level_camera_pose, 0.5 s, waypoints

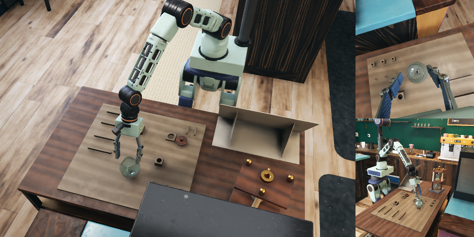R -192 1100 678, -10 93 -36, -97 0 25, 78. Base. Camera 2060, 1 78 63, 100 -1 0
R452775419490593464403500525078 B500500500

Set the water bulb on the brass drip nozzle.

R452781419491593465403500525078
